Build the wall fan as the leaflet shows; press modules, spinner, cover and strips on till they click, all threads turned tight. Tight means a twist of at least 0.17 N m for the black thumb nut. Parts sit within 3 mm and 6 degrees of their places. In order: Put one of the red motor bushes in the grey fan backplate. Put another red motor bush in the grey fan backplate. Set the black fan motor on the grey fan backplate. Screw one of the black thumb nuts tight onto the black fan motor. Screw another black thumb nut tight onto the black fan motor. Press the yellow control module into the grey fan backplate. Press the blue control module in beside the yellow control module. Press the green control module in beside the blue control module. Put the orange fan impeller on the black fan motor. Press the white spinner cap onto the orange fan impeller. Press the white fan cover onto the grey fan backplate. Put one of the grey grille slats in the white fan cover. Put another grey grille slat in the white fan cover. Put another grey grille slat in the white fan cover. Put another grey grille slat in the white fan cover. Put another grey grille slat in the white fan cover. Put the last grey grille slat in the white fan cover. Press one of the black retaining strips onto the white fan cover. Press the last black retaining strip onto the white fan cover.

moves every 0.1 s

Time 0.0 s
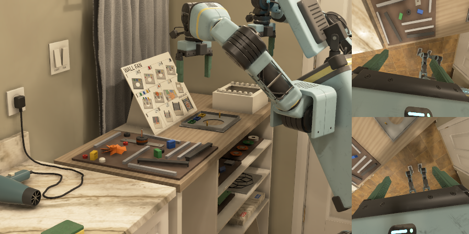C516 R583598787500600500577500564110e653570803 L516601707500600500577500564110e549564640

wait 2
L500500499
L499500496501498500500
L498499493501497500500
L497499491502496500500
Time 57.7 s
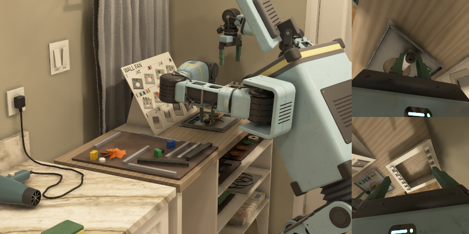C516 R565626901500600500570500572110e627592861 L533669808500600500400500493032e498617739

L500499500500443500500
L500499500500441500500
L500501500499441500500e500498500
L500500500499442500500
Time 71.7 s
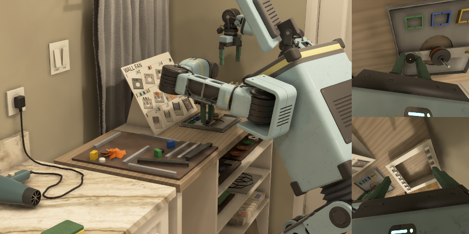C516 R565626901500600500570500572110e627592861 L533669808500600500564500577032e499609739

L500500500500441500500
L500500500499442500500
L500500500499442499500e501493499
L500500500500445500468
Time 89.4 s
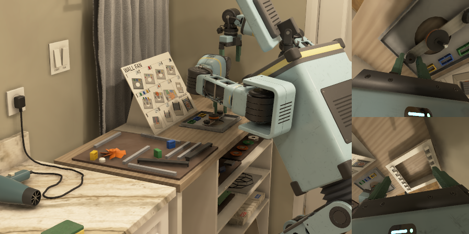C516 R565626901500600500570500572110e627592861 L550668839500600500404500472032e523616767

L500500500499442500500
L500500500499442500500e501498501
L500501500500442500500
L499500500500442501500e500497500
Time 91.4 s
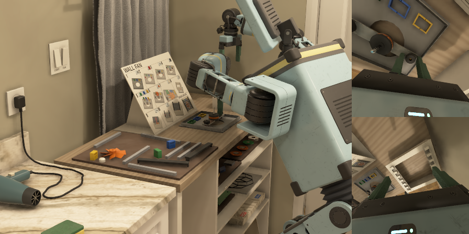C516 R565626901500600500570500572110e627592861 L550669839500600500505500600032e524610767

L500499500499442500500
L500501500500451500468e500496500
L500500500500473500500
L500499500500492500500
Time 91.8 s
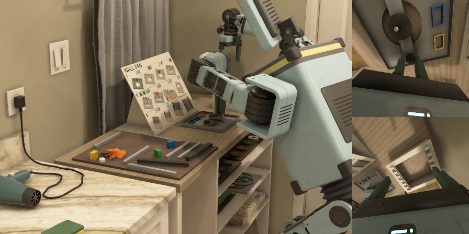C516 R565625901500600500570500572110e627591861 L550668839500600500441500581023e524608767

hold
L500500500500510500500
L500500500500532500500
L500500500500551500500e499505500
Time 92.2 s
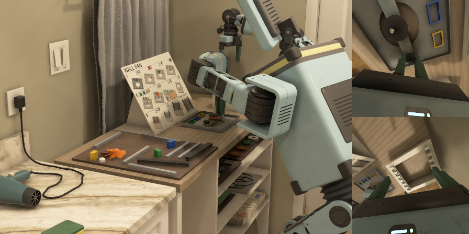C516 R565626901500600500570500572110e627591861 L550668839500600500459500591023e524609767

L500501500500558500500
L500501500501558500500e499503501
L500501500501558500500
L500501500501559500500
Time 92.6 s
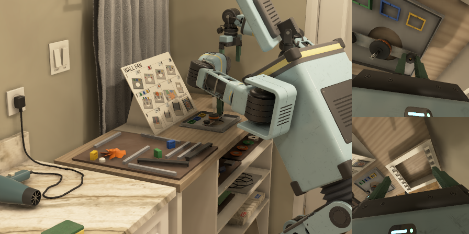C516 R565626901500600500570500572110e627592861 L550668839500600500544500590023e524611767

L500501500500559499500e499505500
L500501500500559499500
L500501500500559500500
L500501500500559500500e500501500
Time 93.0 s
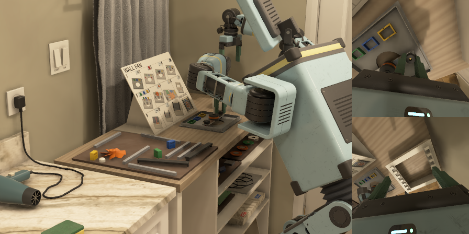C516 R565626901500600500570500572110e627591861 L550668839500600500597501523022e524613767

L500501500500559499500
L500501500501559500500
L500501500501558499500e499502501
L500501500500558499500
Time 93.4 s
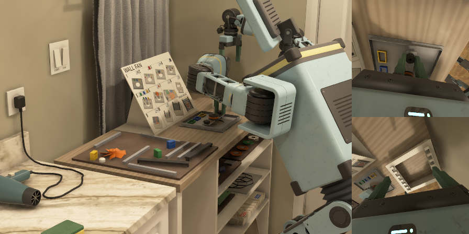C516 R565626901500600500570500572110e627592861 L550668839500600500580500439022e523613767

L500501500500559500500
L500501500500559500500
L500501500501559500500e499503500
L500501500501559500500
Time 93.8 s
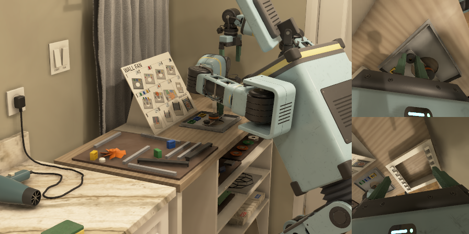C516 R565626901500600500570500572110e627592861 L550668839500600500504500400022e523615767

L500501500501559500500e500499501
L501501500501559500500
L501501500501559500500
L500501500500559499500
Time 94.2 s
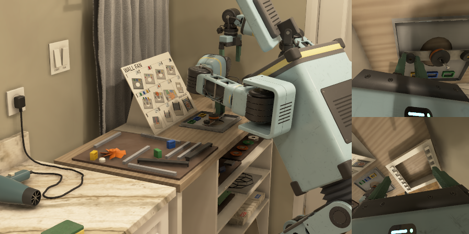C516 R565626901500600500570500572110e627592861 L550668839500600500425500434022e523616767

L500501500500559499500e500500500
L500501500501549500500
L500501500501527500500
hold
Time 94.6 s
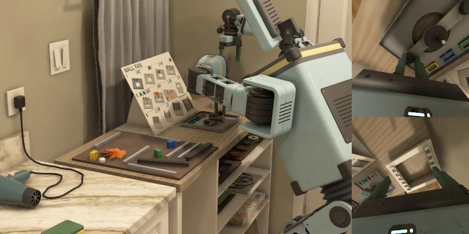C516 R565626901500600500570500572110e627591861 L550669839500600500400500496022e523616767

hold
L500501500500500499510
hold
L500500500500499500500
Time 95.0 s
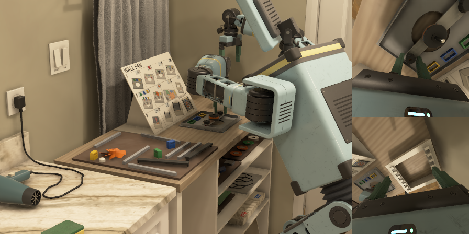C516 R565626901500600500570500572110e627592861 L550669839500600500400500497032e523616767

hold
L500499500500498500500
L500500500500480500500
L500500500500457500500
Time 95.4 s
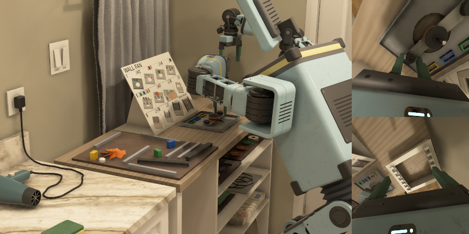C516 R565626901500600500570500572110e627591861 L550669839500600500401500484032e523616767

L500499500500444500500e500496500
L500499500499442500500
L500500500499441500500
L500501500500441500500e499498499
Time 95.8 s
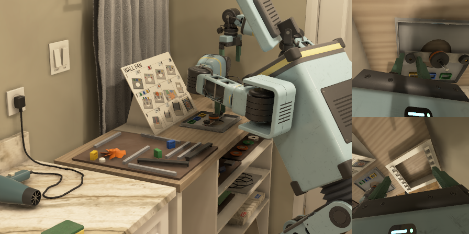C516 R565626901500600500570500572110e627591861 L550668839500600500447500415032e523616767

L500500500500441500500
L500499500500442500500
L500499500499442500500e501495499
L500500500499441500500
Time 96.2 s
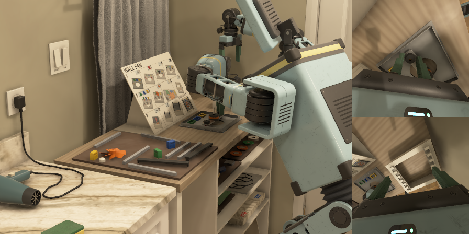C516 R565625901500600500569500572110e627592861 L550668839500600500532500405032e523614767

L500500500500441500500
L500501500500441500500e500498500
L499500500500441500500
L500500500499441500500
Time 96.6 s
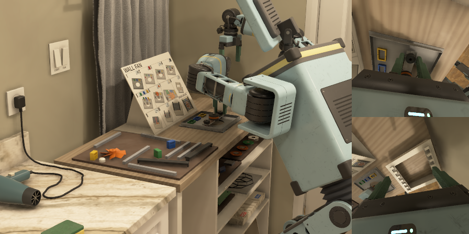C516 R565626901500600500570500572110e627591861 L550668839500600500594501465032e523613767

L500500500499441499500e501496500
L500500500500442500500
L500500500500441500500
L500500500500441500500e501496501
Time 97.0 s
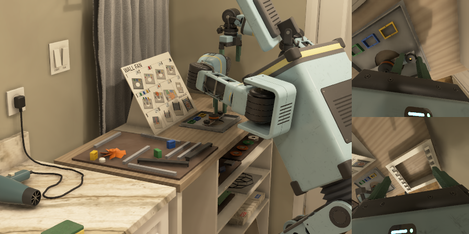C516 R565626901500600500570500572110e627591861 L550669839500600500586500550032e523612767

L500500500500441500500
L500499500500442500500e501493500
L500500500500442499500
L500500500500441500500
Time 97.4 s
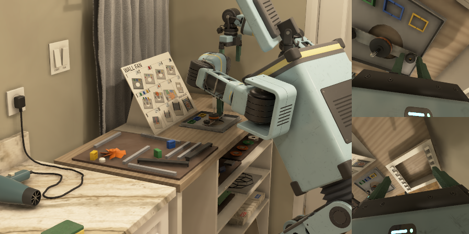C516 R565625901500600500570500572110e627592861 L550668839500600500516500599032e524610767

L500500500499441500500e501494500
L500499500499443500468
L500500500500461500500
L501500500500484500500
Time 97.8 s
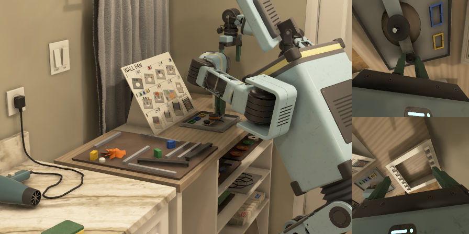C516 R565626901500600500570500572110e627592861 L550668839500600500443500582024e524608767

hold
L500500500500502500500
L500501500500520500500
L500501500501543500500e498504500
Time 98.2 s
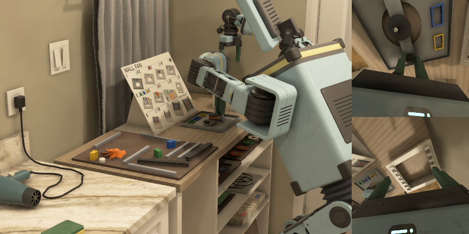C516 R565626901500600500570500572110e627592861 L550668839500600500450500587024e524609767

L500501500501556500500
L500501500501559500500e499503501
L500501500500559500500
L500501500501558500500
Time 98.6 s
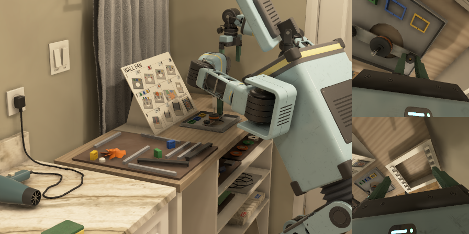C516 R565626901500600500570500572110e627592861 L550668839500600500534501594024e524610767

L500501500501558500500e498505500
L500501500500559499500
L500501500500559499500e500503501
L500501500501559499500
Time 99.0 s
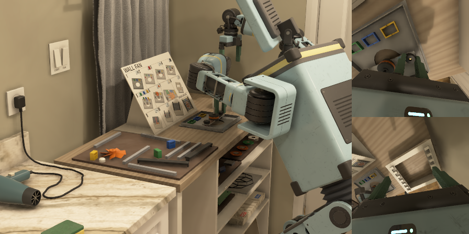C516 R565626901500600500570500572110e627592861 L550668839500600500594501534024e524612767

L500501500501559499500
L500501500500558499500e499504499
L500501500500558500500
L499501500500559500500e499502499
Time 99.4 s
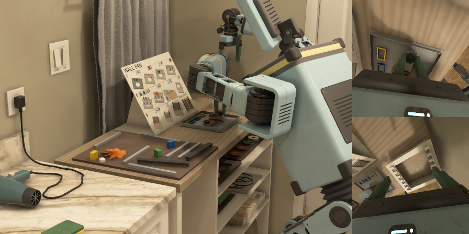C516 R565625901500600500570500572110e627591861 L550668839500600500586500449024e524614767

L499501500500559499500
L499501500500559499500
L499501500500559500500e500502500
L499501500501558500500
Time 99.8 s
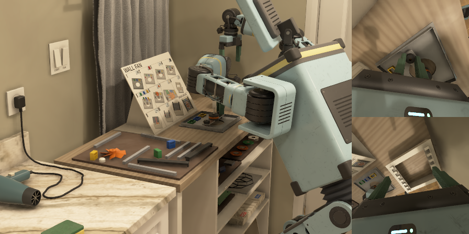C516 R565626901500600500570500572110e627592861 L550668839500600500514500401024e523615767

L499501500501558500500
L500501500501559500500e499501500
L500501500501559500500
L500501501501559500500
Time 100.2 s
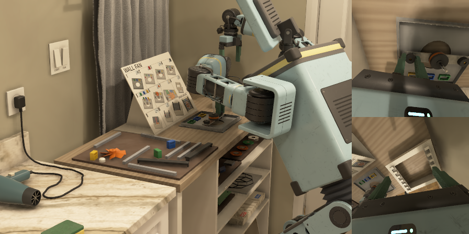C516 R565626901500600500570500572110e627592861 L550668839500600500433499426024e523616767

L500501501501559499500e500502501
L500501501501557499500
L500501501501539499500
L501501500501516499500
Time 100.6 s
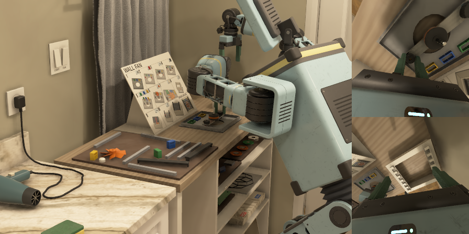C516 R565626901500600500570500572110e627591861 L550668839499600500400499493024e523617767

hold
hold
L501501501500500499510
L501501501500500499508
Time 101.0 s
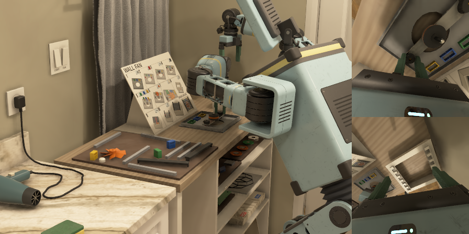C516 R565626901500600500570500572110e627591861 L550668839499600500400499496024e523617767

hold
L500500500
L500500499500490500500
L500499500500468500500e500496500
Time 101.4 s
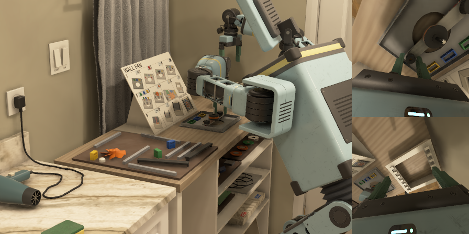C516 R565626901500600500570500572110e627591861 L550669839500600500400500491032e523617767

L500499500500449500500
L500499500499442500500
L500500500499442500500e501497500
L500500500500441500500
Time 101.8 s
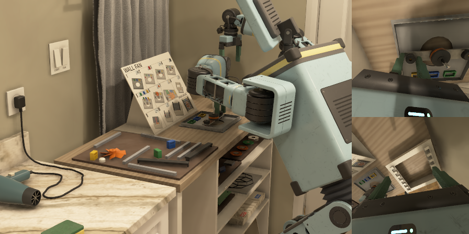C516 R565626901500600500570500572110e627592861 L550669839500600500438500421032e523616767

L500499500500441500500
L500500500499441500500e501497500
L500500500499441500500
L500500500500442500500
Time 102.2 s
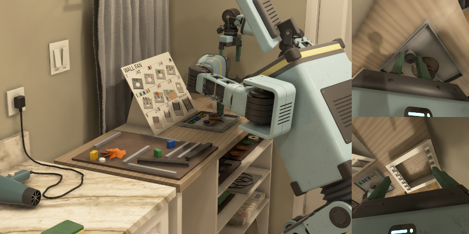C516 R565626901500600500570500572110e627592861 L550669839500600500522500403032e523615767

L499500500500442500500e500495500
L500500500499441500500
L500499500499441500500
L501501500500441500500
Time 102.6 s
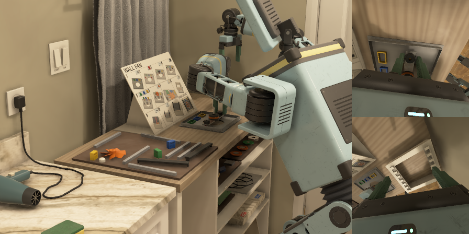C516 R565626901500600500570500572110e627592861 L550668839500600500589500455032e523614767

L500500500500441500500e500497500
L500500500500441500500
L500500500500442500500e501493500
L500500500499442500500
